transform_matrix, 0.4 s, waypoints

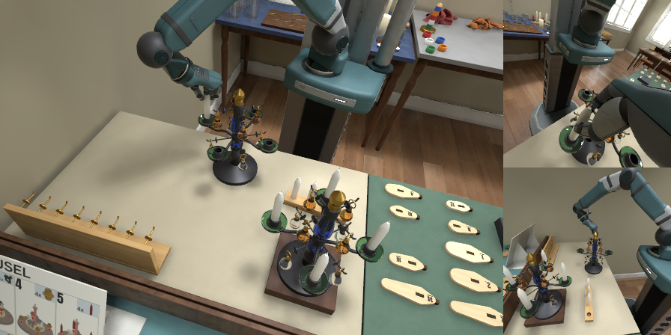R 420 -226 247, -29 -21 -93, -60 80 0, 5, tips 15 33 124, 15 61 125, 7 45 63. Base. Camera 1057 202 785, -63 -26 -73, -46 88 8
matrix: -0.748 -0.596 -0.291 0.420 -0.557 0.803 -0.212 -0.226 0.360 0.003 -0.933 0.247; gripper: 0.005; thumb: 0.015 0.033 0.124; index: 0.015 0.061 0.125; middle: 0.007 0.045 0.063
base: 0.000 0.000 0.000

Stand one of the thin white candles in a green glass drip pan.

matrix: -0.749 -0.596 -0.290 0.421 -0.557 0.803 -0.212 -0.226 0.359 0.002 -0.933 0.237; gripper: 0.000; thumb: 0.016 0.043 0.121; index: 0.017 0.051 0.122; middle: 0.007 0.044 0.063
